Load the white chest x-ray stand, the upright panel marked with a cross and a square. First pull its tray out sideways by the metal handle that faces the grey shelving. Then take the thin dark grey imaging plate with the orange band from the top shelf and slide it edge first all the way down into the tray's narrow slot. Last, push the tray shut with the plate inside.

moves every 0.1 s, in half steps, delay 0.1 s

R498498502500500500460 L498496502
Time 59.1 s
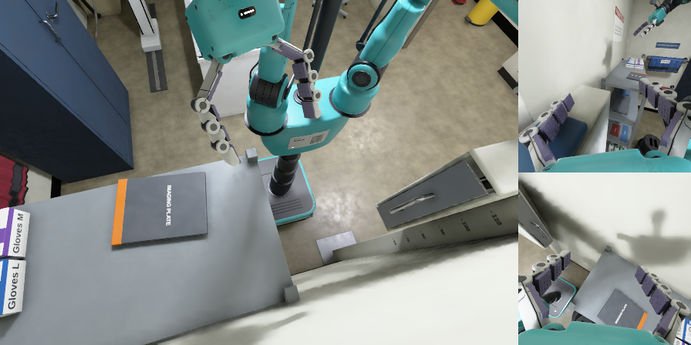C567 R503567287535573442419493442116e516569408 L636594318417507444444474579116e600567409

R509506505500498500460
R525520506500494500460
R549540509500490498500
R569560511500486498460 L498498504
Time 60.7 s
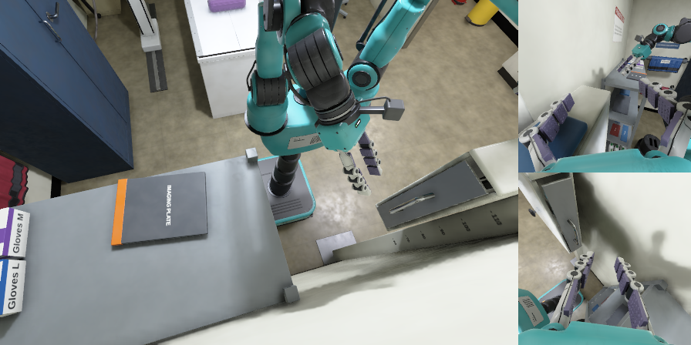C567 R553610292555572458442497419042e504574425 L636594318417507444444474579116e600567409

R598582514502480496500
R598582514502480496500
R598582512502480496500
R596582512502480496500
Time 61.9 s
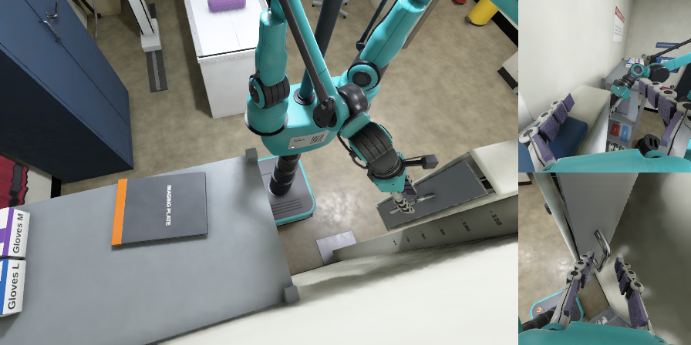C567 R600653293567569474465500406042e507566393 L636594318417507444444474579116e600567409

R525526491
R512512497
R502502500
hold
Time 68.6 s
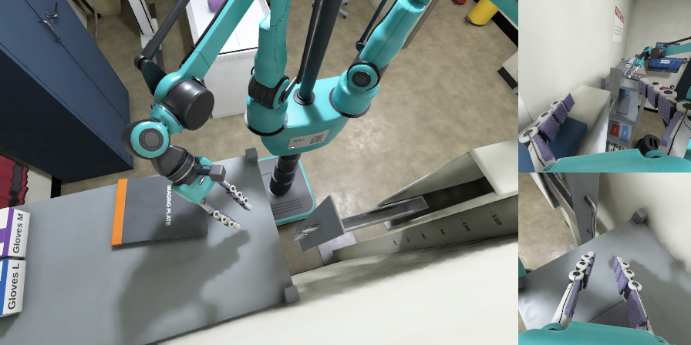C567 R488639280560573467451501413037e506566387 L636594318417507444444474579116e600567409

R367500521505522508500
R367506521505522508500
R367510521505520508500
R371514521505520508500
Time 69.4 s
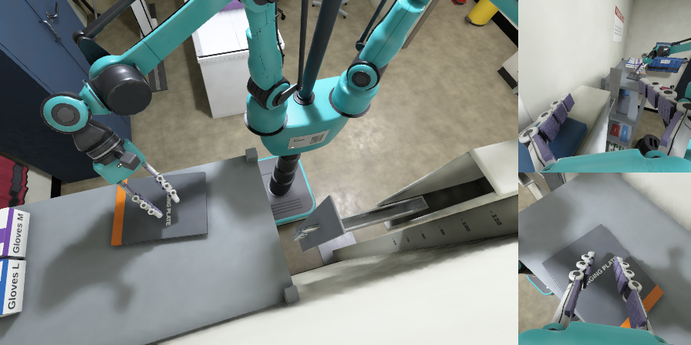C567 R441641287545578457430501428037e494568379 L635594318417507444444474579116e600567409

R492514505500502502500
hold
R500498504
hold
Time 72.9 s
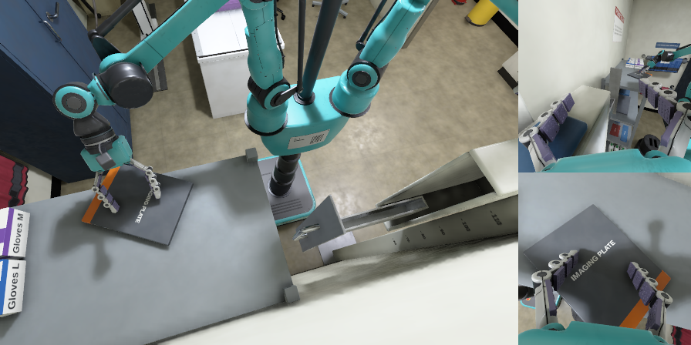C567 R421650291520579442405500468095e494568381 L636594318417507444444474579116e601567409

R451504511500536502500
R451504509500534502500
R451506509500534502500
R453504509500534502500
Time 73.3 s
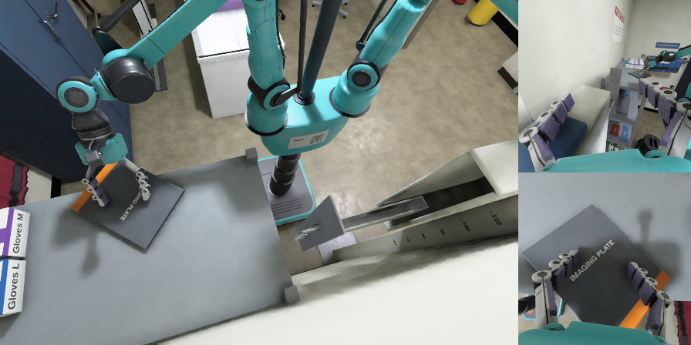C567 R414650293508579439401501487094e495568382 L636594318417507444444474579116e601567409

R455504511500534502500
R459506510500530502500
R465506508500524502500
R473504507500518502500
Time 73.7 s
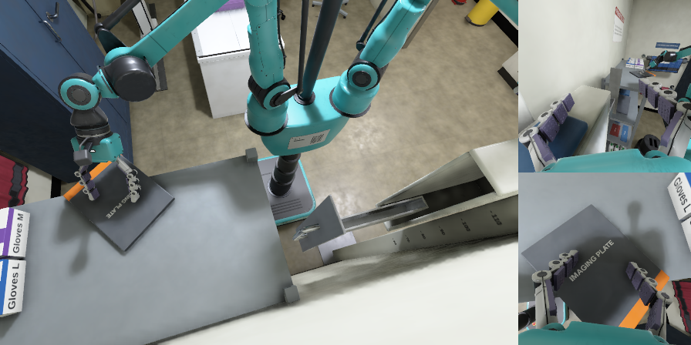C567 R408650294498579438400501504094e496568383 L636594318417507444444474579116e601567409

R478504504502514502500
hold
hold
hold
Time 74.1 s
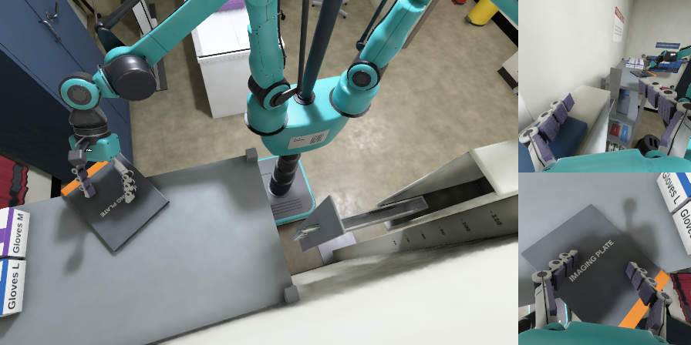C567 R405650295493579439401501512094e496568383 L636594318417507444444474579116e601567409

R478490498498498504505
R459472496495496509504
R435450495489490515500
R424436502486486522500
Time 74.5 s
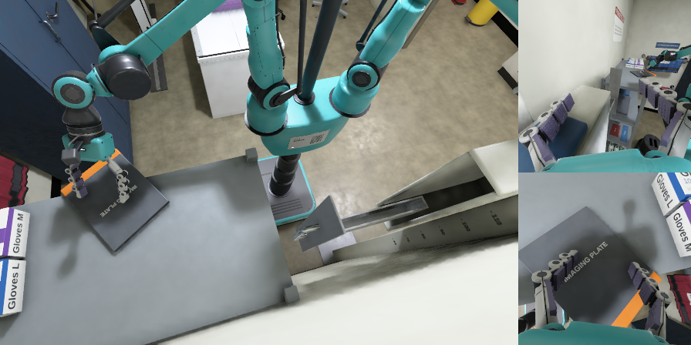C567 R400648294492578438401498511099e495568382 L636594318417507444444474579116e601567409

R429444517483482528500
R443462534481478530500
R456482545479476532500
R461490550477476532500
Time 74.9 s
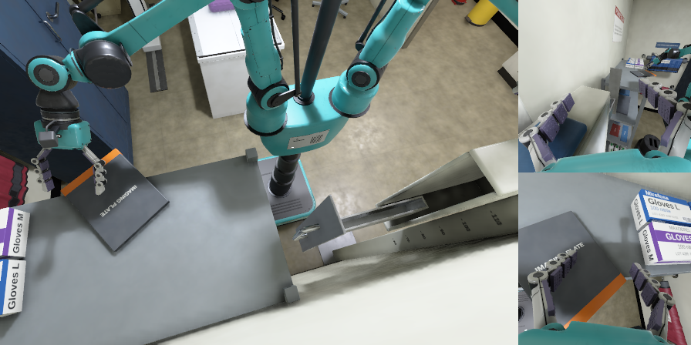C567 R388639297488570429401483500099e491569382 L635594318417507444444474579116e600567409

R463494552477476534500
R465494552477476532500
R465494552479476532500
R465494550479476532500
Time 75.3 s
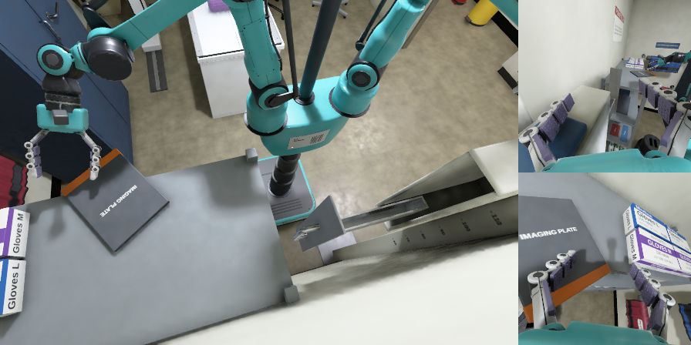C567 R382639305487557419408463489099e487569384 L636594318417507444444474579116e601567409

R465496550479476532500
R465496552479476532500
R467496550479476532500
R473498547479476532500
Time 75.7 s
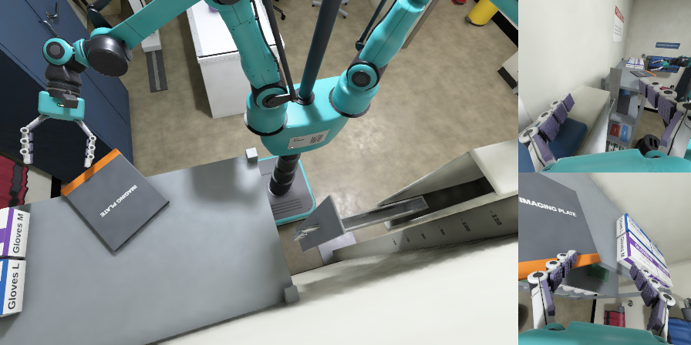C567 R376638313489544411419444482099e480571385 L635594318417507444444474579116e601567409

R484504538479474532500
R497510528479474532500
R508518517479474532500
R517522512479476532500
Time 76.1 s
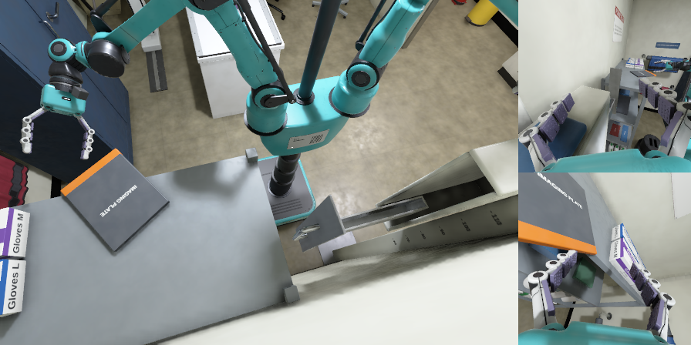C567 R373640319496531405435427479099e470575387 L635594318417507444444474579116e601567409

R521524510479476532500
R523524510479476532500
R521524510479474532500
R521526510479474532500
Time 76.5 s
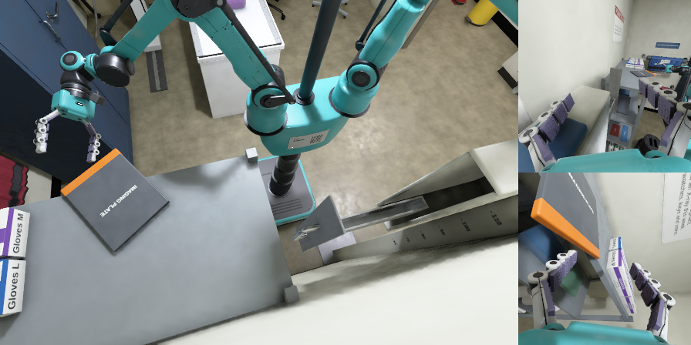C567 R376645320505518402454413481099e462580387 L635594318417507444444474579116e601567409

R519526510479474532500
R521526510479474532500
R521524510479474532500
R523524510481476532500
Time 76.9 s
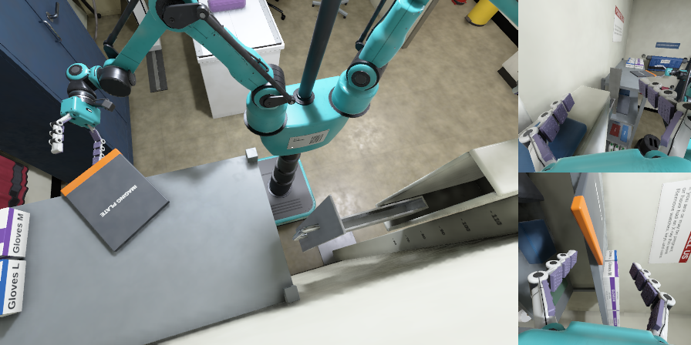C567 R379650321518508402474404487099e453586388 L635594318417507444444474579116e601567409

R521524510481476530500
R521524510481478528500
R517518508484480524500
R513512509490486517500
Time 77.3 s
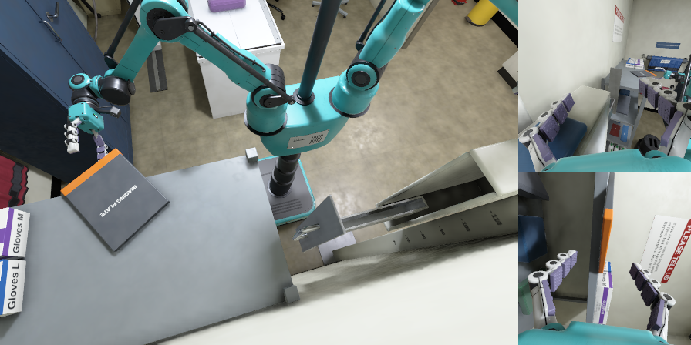C567 R383654323530501405493400497099e445593387 L635594318417507444444474579116e601567409

R509506505495492511500
R505500506496496504500
hold
R502496504
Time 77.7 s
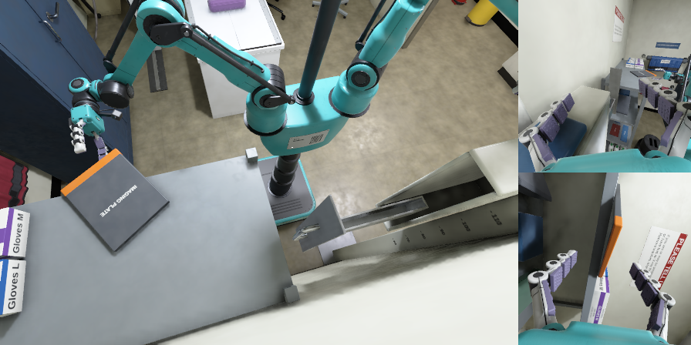C567 R384656323535500406500400500099e443596387 L635594318417507444444474579116e601567409

hold
R502496500500500500460
R509496485500500500460
R517494466500500500460
R523494449500500500460
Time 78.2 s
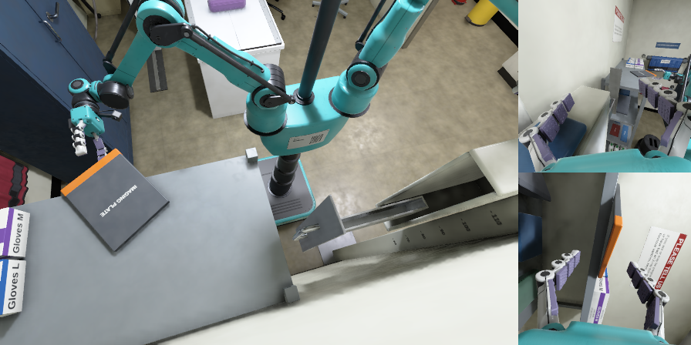C567 R384656322535499406500400501080e442596386 L635594318417507444444474579116e601567409

R526492441500500500476
R524494443
R521494452
R513494473
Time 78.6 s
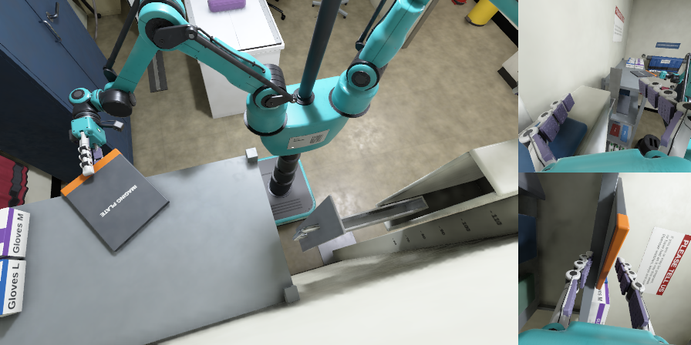C567 R388656311535500406500400500044e444594382 L635594318417507444444474579116e601567409

R507494489
hold
hold
hold
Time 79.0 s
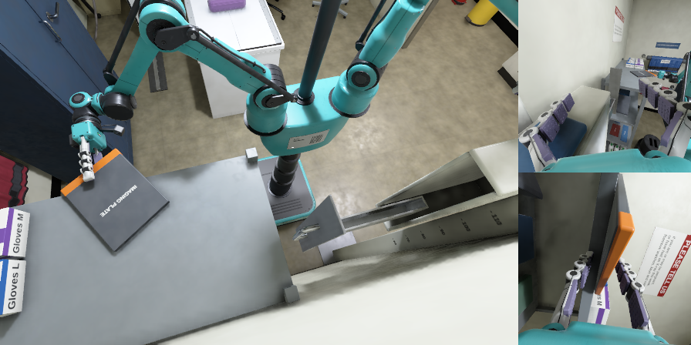C567 R389655309535499406500400500044e445594380 L635594318417507444444474579116e601567409

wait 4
R503496506
R505496506
hold
hold
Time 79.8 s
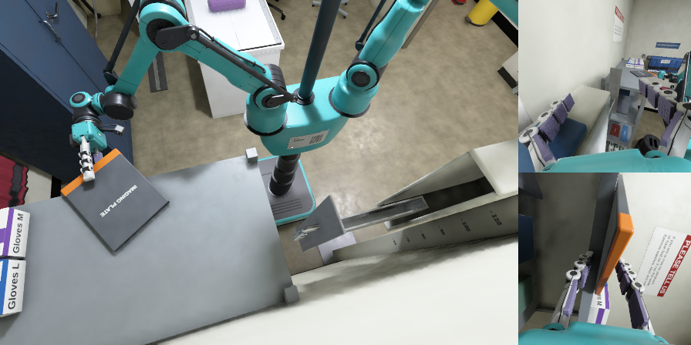C567 R389655309535499406500400500044e445594380 L635594318417507444444474579116e601567409

hold
R500496504500500500460
R500496504500500500460
R502496504500500500460
R502496504500500500460
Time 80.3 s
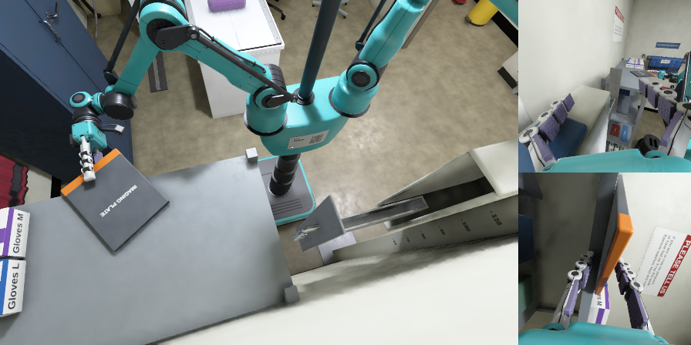C567 R389655309535500406500400500032e445594380 L635594318417507444444474579116e601567409

hold
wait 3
R502492502 L502492504
R502478502e500482500 L502478504e500482500
R502460502e500464500 L502460504e500464500
